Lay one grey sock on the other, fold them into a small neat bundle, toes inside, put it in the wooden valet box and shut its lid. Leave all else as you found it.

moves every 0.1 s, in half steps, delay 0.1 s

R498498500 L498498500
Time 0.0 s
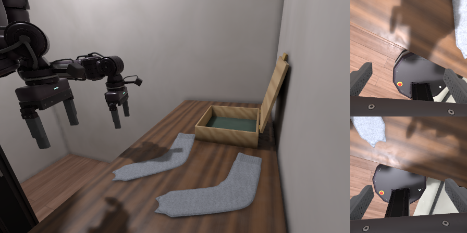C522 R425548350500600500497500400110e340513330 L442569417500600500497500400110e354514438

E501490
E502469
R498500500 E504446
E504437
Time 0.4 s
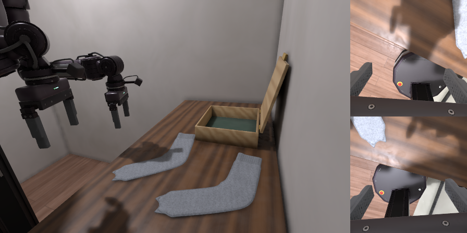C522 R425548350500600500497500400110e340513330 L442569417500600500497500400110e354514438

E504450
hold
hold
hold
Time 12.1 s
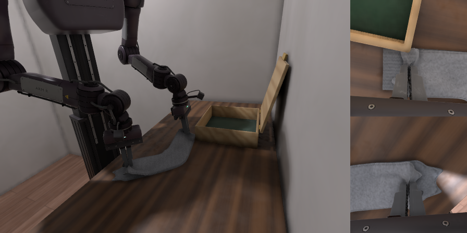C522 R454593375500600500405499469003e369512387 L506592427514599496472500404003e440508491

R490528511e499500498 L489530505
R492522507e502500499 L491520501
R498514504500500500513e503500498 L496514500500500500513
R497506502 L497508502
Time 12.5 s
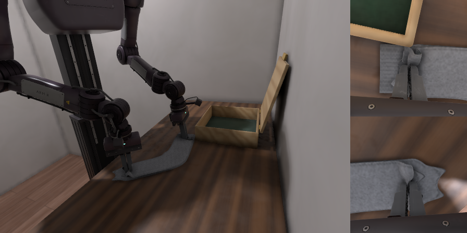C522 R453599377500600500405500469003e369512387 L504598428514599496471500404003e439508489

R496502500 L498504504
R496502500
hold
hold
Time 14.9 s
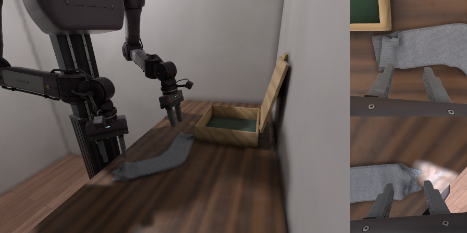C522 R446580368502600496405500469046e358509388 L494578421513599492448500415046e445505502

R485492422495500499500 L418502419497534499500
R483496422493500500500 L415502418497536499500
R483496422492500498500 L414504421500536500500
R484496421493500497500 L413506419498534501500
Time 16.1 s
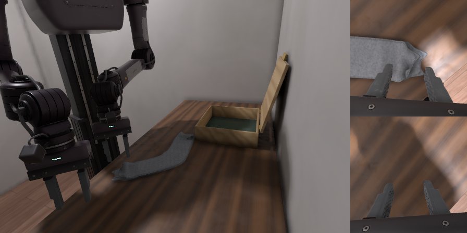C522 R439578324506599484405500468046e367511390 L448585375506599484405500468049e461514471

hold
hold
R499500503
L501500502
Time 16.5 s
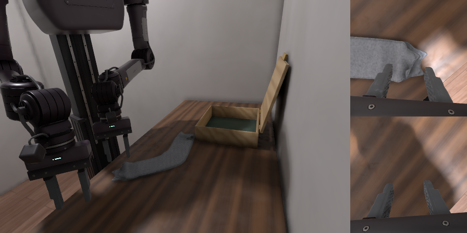C522 R439578324505599484405500468046e367511389 L448585375505599484405500468049e461514471

hold
hold
hold
L495518503501502497500
L490538503501500495500
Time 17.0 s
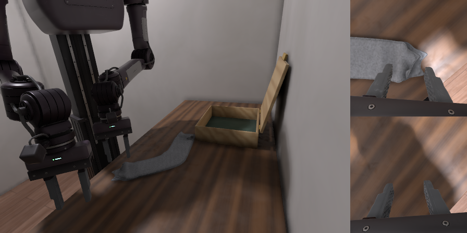C522 R439578324505599484405500469046e366511389 L448585375505599484405500468049e461514471

L494548501502500492500
L499548503
L501538502501500497500
L499530503
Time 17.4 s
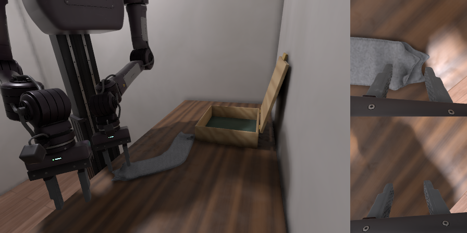C522 R439578324505599484405500469046e366511389 L447595375509598485405504469049e460514467

L499520503
L500512504500500500488
L505506504
L511504507500500500477
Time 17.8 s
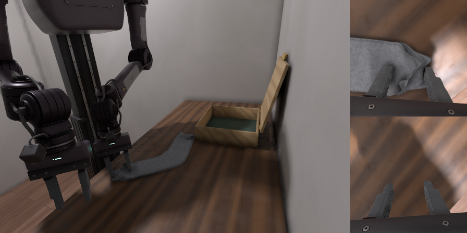C522 R439578324505599484405500469046e366511389 L447599375510598485405505469049e459514465

R501498502 L514504508
L512504509500500500490
L512506509500500500490
L512506509500500500491
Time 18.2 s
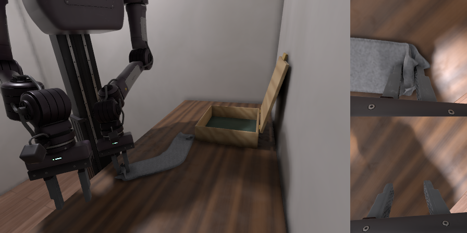C522 R439578324505599484405500469046e367511389 L449599375510598485405505469019e460514466

L512506509500500500492
L511506507500500500495
L509506506
hold
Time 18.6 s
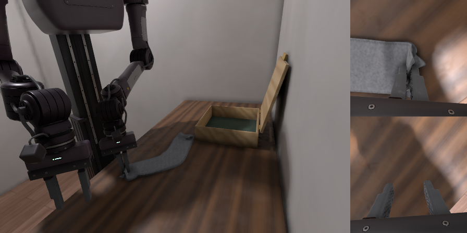C522 R439578324505599484405500469046e367511389 L451599376510598485405505469006e460514467

L504506507
hold
L504504507500500500490
L505494509499500505500
L508480509496502509500
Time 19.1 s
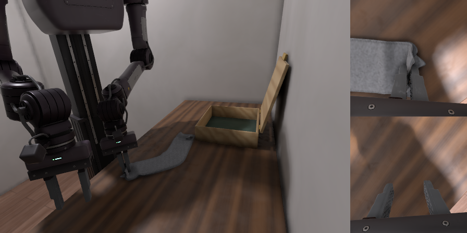C522 R439578324505599484405500469046e367511389 L451599376509598485405504469005e461514468

L514460515497502507500
L523444523499500503500
L533436531500492500500
L543434540500482500500
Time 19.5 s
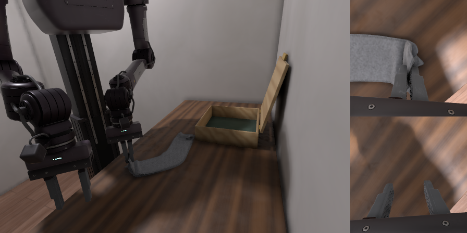C522 R439578324505599484405500469046e366511389 L456589380505598483405500469005e461514475

L553440552500470500500
L564450559500460500500
L571464567502454499500
L573480570503452501500
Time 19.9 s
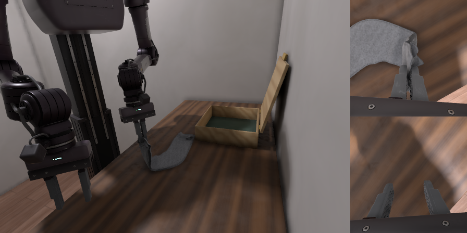C522 R439578324505599484405500469046e367511389 L468577391509598485416499446005e464512487

L575500569501452502500
L573518566503452501500
L568534562503454501500
L563550558503458501500
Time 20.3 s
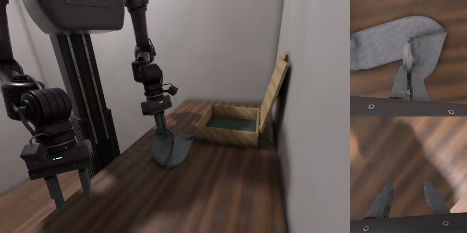C522 R439578325505599484405500469046e367511389 L485578406512599490440500420005e459509497

L554558551500464500500
L545558543500470500500
L532552534501482502500
L523542523e492504486
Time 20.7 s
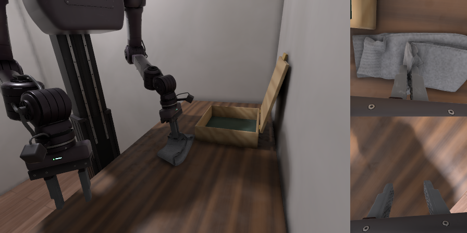C522 R439578324505599484405500469046e367511389 L496591417513599494463500407005e447509494

L514530515500498500500e501502495
L508518509500498500521e501502495
L501508506e498500497
L500500504e497500499
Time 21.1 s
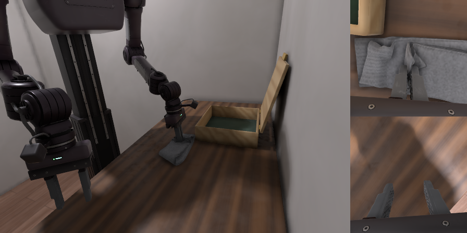C522 R439578324505599484405500469046e367511389 L499597419512599495464500407005e446509492

L499498503
hold
hold
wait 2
L499498503499500498519
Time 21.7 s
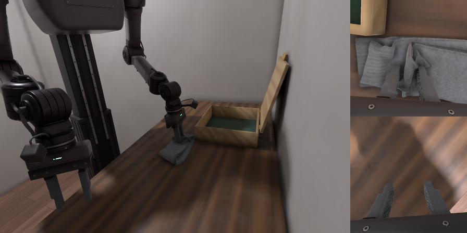C522 R439578325505599484405500469046e367511389 L499597420512599495464500407026e446509492

L502498511
L504496518500500500532
L508494528
L509494534
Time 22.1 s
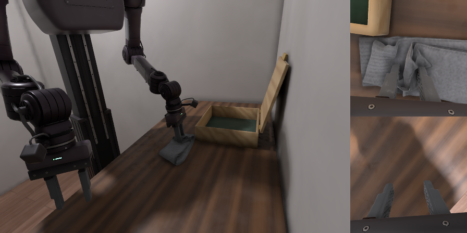C522 R439578324505599484405500469046e367511389 L500597422513599495464500407034e445509493

L511494538
L511496540
L511498540
L511496540
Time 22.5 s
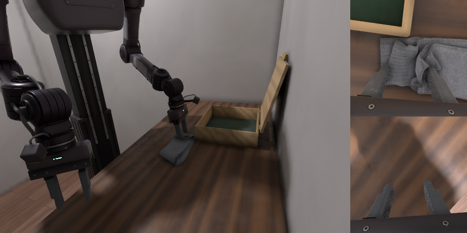C522 R439578325505599484405500469046e367511389 L502595430513599495464500407058e441507496

L510488536
L508476528
L500446507
L490424480499498498500
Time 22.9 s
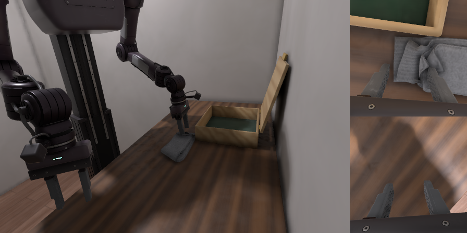C522 R439578325505599484405500469046e367511389 L504593437513599495464500407058e436505498

L472440438501496497500
L455468403501496497500
L451490392499496498500
L451500392500496500500
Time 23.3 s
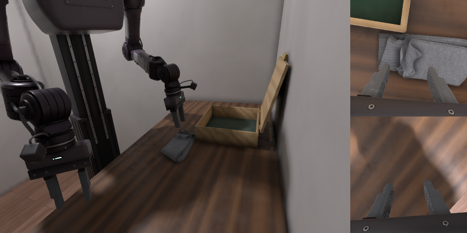C522 R439578325505599484405500469046e367511389 L499580424515599495466500406058e446506502

L449504393500496500500
L448504396499496498500
L457502414
L469500437497498499500
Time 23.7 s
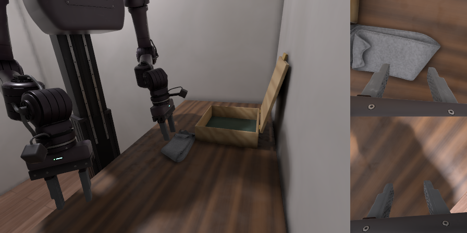C522 R439578324505599484405500469046e367511389 L488581400516599495470500405058e464512489

L483500468
hold
L499498503500500500500
hold
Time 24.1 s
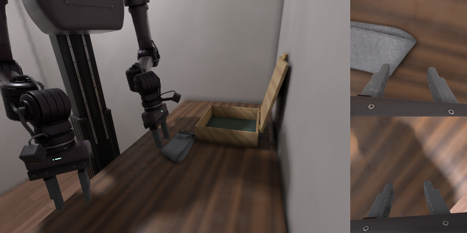C522 R439578324505599484405500469046e366511389 L484582391516599495471500404058e466513481

hold
L500504500
L505524497504504500500
L510546497510508501500
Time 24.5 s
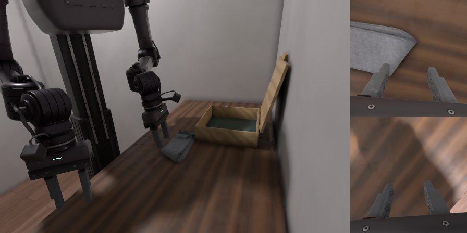C522 R439578324505599484405500469046e366511389 L484582391516599495471500404058e466513480

L508556498512510500500
L504558500510510501500
L501546502505506501500
L499532503
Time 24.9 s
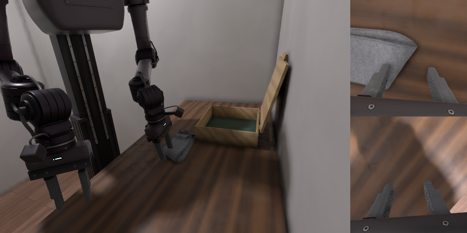C522 R439578324505599484405500469046e366511389 L486594390516599502464508407058e464514473

L499520503
L499512505500500500486
L502506511
L505504516500500500471
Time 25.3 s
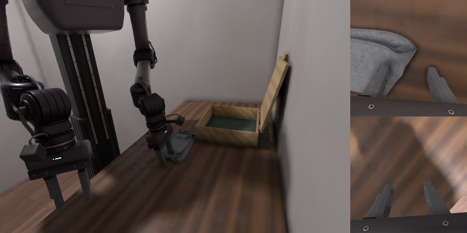C522 R439578324505599484405500469046e366511389 L486599390516599503463509407058e463514471

L505504520
L506504522500500500460
L505504520498500501472
L506506517498500501472
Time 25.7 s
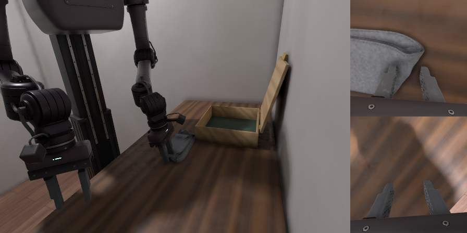C522 R439578325505599484405500468046e366511389 L487599394516599504464509407028e463514474

L503508512
L502508511
hold
hold
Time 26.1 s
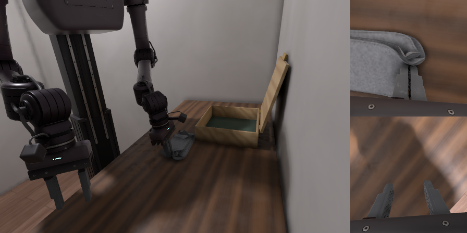C522 R439578324505599484405500469046e367511389 L488598395516599503463509407002e462514476

hold
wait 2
L501504509500500500516
L501500509500500500540
L501492509
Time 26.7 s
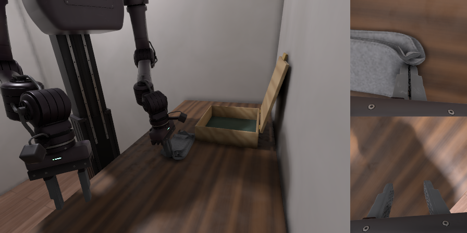C522 R439578324505599484405500469046e367511389 L488598396516599503463508407002e462514476

L501482509500500500540
L500470507500500500539
L499466505
L500478504
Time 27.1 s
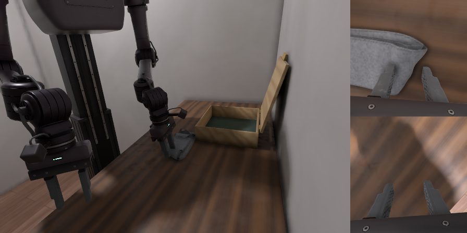C522 R439578324505599484405500468046e366511389 L488595397516599503463508407048e463514479

hold
hold
hold
hold
hold
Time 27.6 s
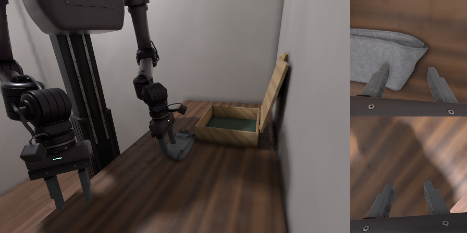C522 R439578324505599484405500469046e366511389 L489592397516599503463508407058e464514480

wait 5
L502512511
L506526517
L504530514
L500526507
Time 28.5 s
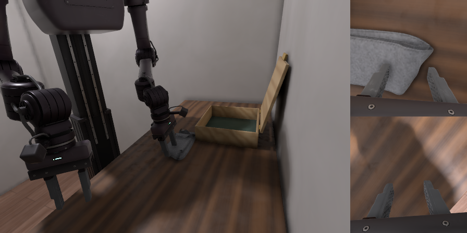C522 R439578324505599484405500469046e366511389 L489596399516599503463509407058e463514480

L499518503
L499512503500500500485
L502506508
L505504516500500500470
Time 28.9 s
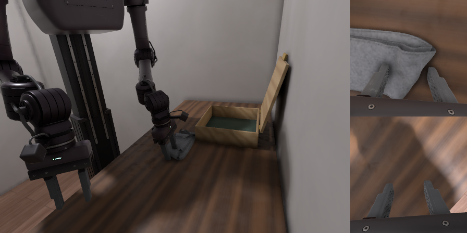C522 R439578324505599484405500469046e366511389 L489599399516599503463509407058e462514479

L507504519
L508504521500500500460
L505504520498500501490
L503506517498500501490
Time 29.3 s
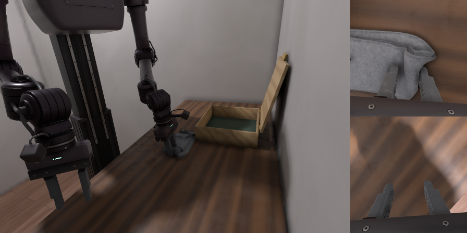C522 R439578325505599484405500469046e367511389 L491599403516599504463509407023e462513481

L503506512500500500491
L503506512500500500491
L502506511500500500490
L499506505500500500490
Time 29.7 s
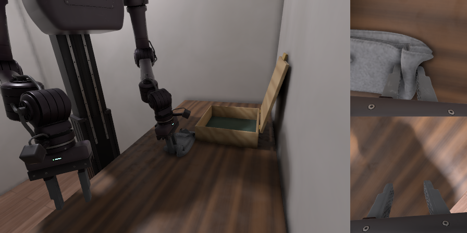C522 R439578324505599484405500469046e367511389 L492599405516599503463509407015e461513484

L498508504500500500494
L498508504498500501494
L499506505500500500490
L499506505500500500493
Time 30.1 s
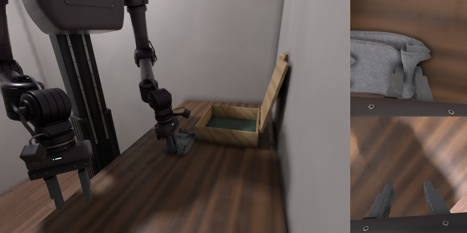C522 R439578324505599484405500469046e367511389 L492599405516599503463509407009e461513484

hold
hold
hold
L500492507490500503500
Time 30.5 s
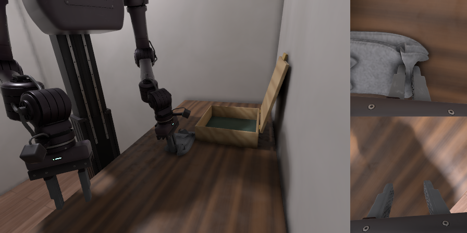C522 R439578324505599484405500469046e367511389 L492599405516599503464509407009e461513484

L501474513484500508500
L507454524487502506500
L512440535494504501500
L518440550
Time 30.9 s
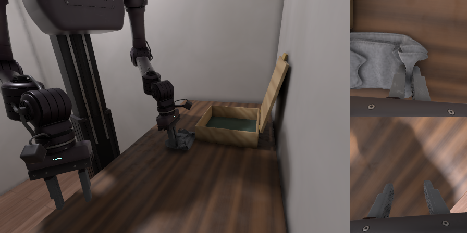C522 R439578324505599484405500469046e367511389 L493591408512599495462500407009e455511490

L526450562500504500500
L530468568500508500500
L529486571500508500500
L527508568500506500500
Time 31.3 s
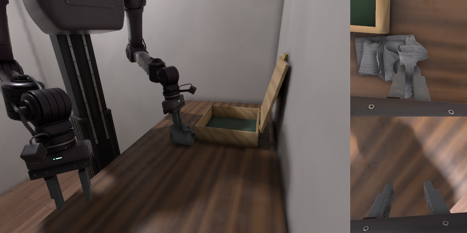C522 R439578325505599484405500469046e367511389 L499582422512599494458499409009e448507500

L524526563500506500500e464488503
L518536552e479492501
L514538538502504499500e488498496
L509532523e497502495
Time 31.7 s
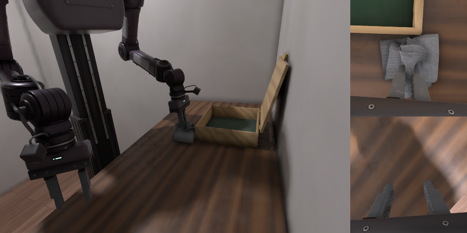C522 R439578325505599484405500469046e367511389 L504588435512599494455500411009e439504501

L505520511499500498519e501502497
L501508506
L499502505500500500500
hold
